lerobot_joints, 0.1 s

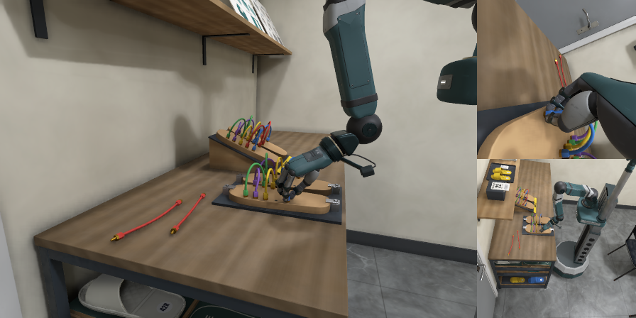R joints -26 66 131 -69 -30, 439 179 48, 41 -13 -90, 64 75 18, 1, tips 16 38 124, 24 55 126, 7 53 125. Torso joints 784. Base. Camera 219 822 307, 48 -84 -25, -87 -50 1
{"j1.pos": -25.8, "j2.pos": 66.1, "j3.pos": 130.9, "j4.pos": -69.3, "j5.pos": -29.6, "grip.pos": 1, "thumb_x.pos": 15.8, "thumb_y.pos": 38.4, "thumb_z.pos": 123.7, "index_x.pos": 23.7, "index_y.pos": 55.5, "index_z.pos": 125.9, "middle_x.pos": 7.2, "middle_y.pos": 53.1, "middle_z.pos": 124.6, "t1.pos": 783.8, "forward.pos": 0.0, "left.pos": 0.0, "turn_left.pos": 0.0}

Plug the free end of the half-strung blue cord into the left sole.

{"j1.pos": -25.8, "j2.pos": 65.6, "j3.pos": 131.2, "j4.pos": -68.6, "j5.pos": -29.6, "grip.pos": 0, "thumb_x.pos": 18.5, "thumb_y.pos": 64.2, "thumb_z.pos": 111.9, "index_x.pos": 20.4, "index_y.pos": 41.3, "index_z.pos": 120.0, "middle_x.pos": 5.3, "middle_y.pos": 40.5, "middle_z.pos": 118.4, "t1.pos": 783.2, "forward.pos": -0.1, "left.pos": 0.0, "turn_left.pos": 0.0}
